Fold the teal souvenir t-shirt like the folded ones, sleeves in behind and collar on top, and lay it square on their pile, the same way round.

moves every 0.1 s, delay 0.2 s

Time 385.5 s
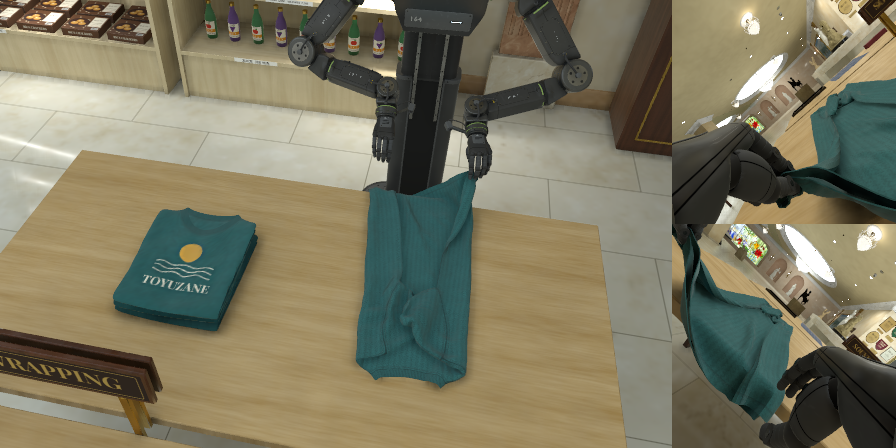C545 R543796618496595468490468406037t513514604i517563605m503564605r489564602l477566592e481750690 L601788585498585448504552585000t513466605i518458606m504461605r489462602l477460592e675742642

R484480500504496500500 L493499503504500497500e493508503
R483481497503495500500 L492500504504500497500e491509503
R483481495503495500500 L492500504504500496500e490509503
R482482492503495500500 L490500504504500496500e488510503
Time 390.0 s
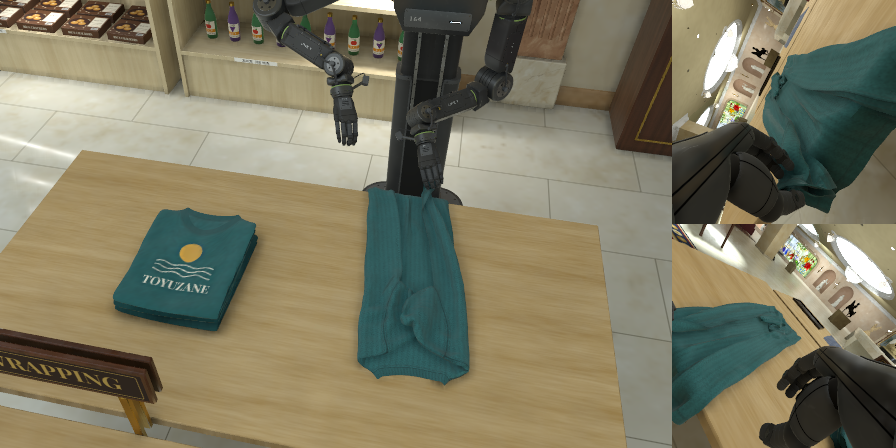C545 R514770604502599483517483403037t513514604i517563605m503564605r489564602l477566592e457716687 L574805596528592472513525596030t513482605i518440606m502439606r489439603l475436593e629767672

L502501501i500501500
L503500501
L503500502
hold
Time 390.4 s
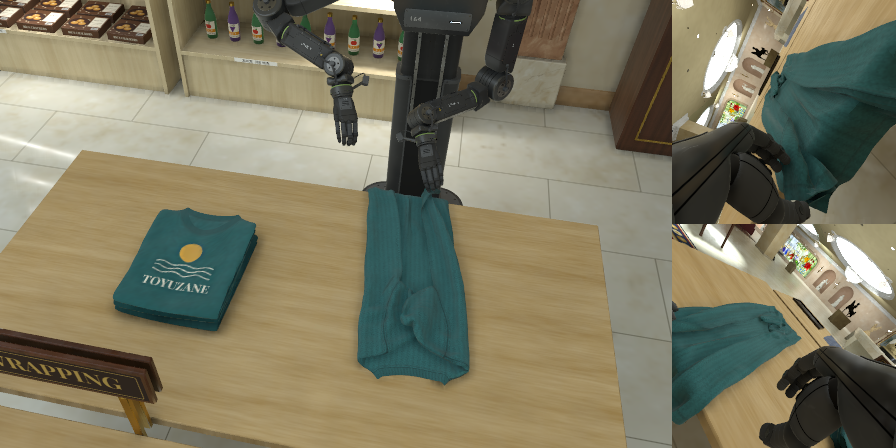C545 R514770604502599483517483403037t513514604i517563605m503564605r489564602l477566592e457716687 L575806596528592472513525596041t513487605i517434606m503434605r489434602l477433592e630767672

L503499501
hold
hold
L501499501
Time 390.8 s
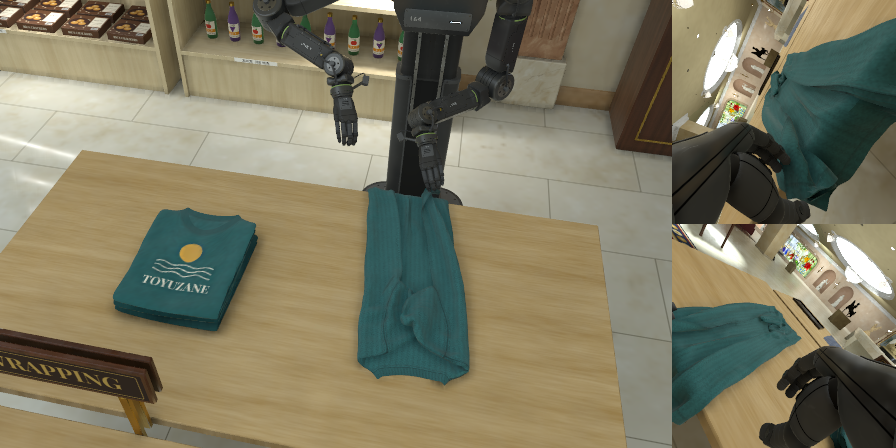C545 R514770604502599483517483403037t513514604i517563605m503564605r489564602l477566592e457716687 L575806596528592472513525596040t513487605i517434605m503434605r489434602l477433592e630767672

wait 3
L502497502
R502500500 L502495503501500501500
R504500500500501500500 L503490504501499502500
R505500499 L503484505502499504500
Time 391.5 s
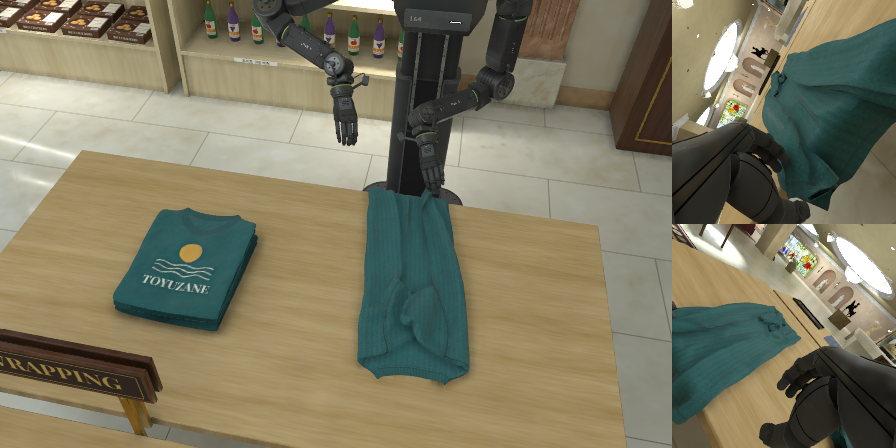C545 R514770604502599483517483403037t513514604i517563605m503564605r489564602l477566592e457716687 L576806596528592472513525596040t513487605i517434605m503434605r489434602l477433592e630767673

R507500499499502499500 L503479506502499506500
R508500498499502499500 L503475506503499508500
R509501498499503500500 L505474503503500507500
R510501497500504500500 L507474500503502507500
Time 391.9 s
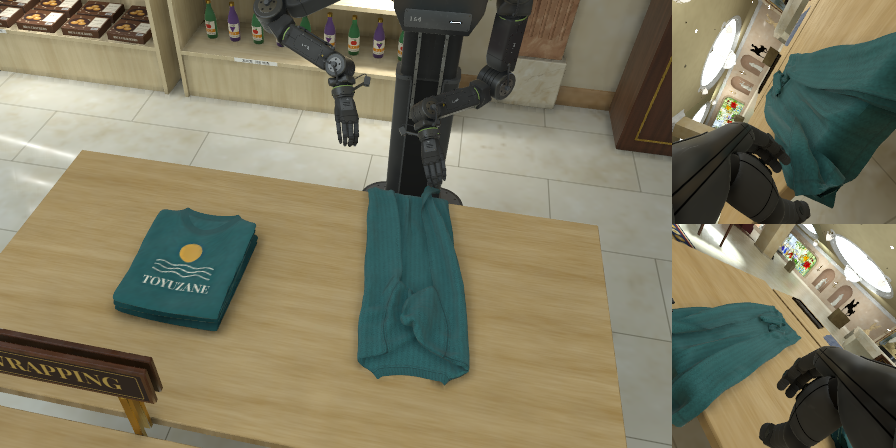C545 R515770603503599483516483403037t513514604i517563605m503564605r489564602l477566592e458717686 L576802598525593475511523597040t513487605i517434605m503434605r489434602l477433592e632767674

R511501496500505500500 L510475496502503506500
R510501494500505500500 L514475493502503506500
R510501494500505500500 L518476491502504505500
R510501493500505500500 L520476489502504505500e519498489
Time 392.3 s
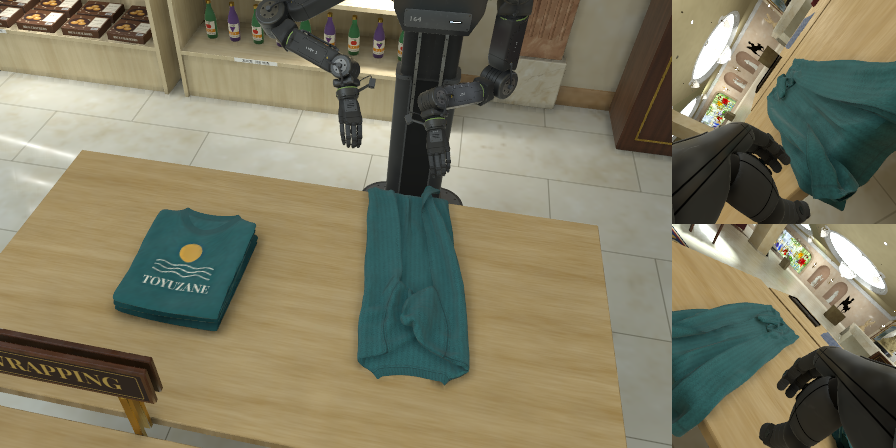C545 R518771602502598482512482402037t513514604i517563605m503564605r489564602l477566592e460721684 L578793598517596478511520597040t513487605i517434605m503434605r489434602l477433592e634767675

R511501493500505500500 L522478488502504505500
R511501493500505500500 L523479487502503505500
R510501492500504501500 L523480486502503505500
R509501492500504501500 L522481486502504505500
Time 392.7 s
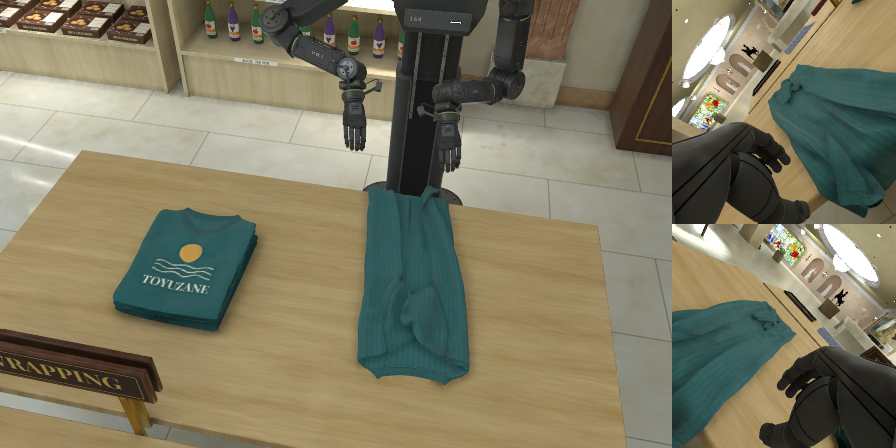C545 R521771599502598482506482402037t513514604i517563605m503564605r489564602l477566592e462725680 L583785594510598480514518597040t513487605i517434605m503434605r489434602l477433592e640766672

R509501492500504500500 L520482486501504505500
R508501492500505500500 L520484485500504504500
R508501491499505500500 L520485484500503503500
R507501490499505500500 L520486483500503503500
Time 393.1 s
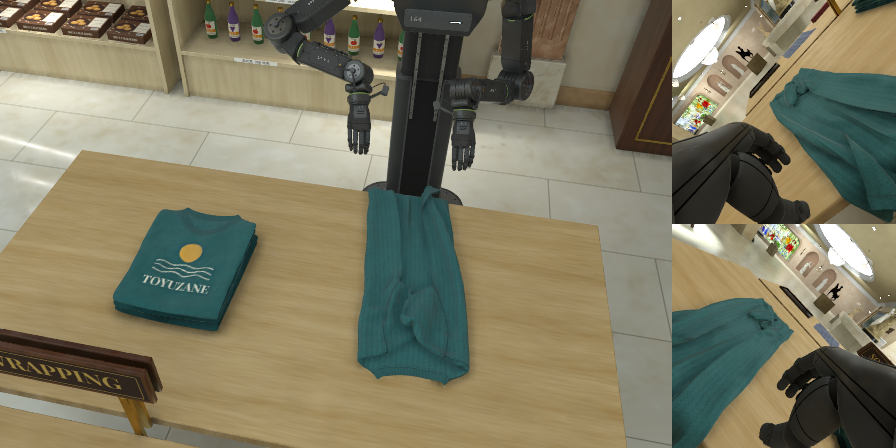C545 R524772596500598483501483402037t513514604i517563605m503564605r489564602l477566592e466729676 L590779589503598483517517597040t513487605i517434605m503434605r489434602l477433592e646765668

R507501491 L518488484501503503500
R506501493500503500500 L516490486500502503500
R504501495 L512494490500502502500
R503500497500502500500 L508496494
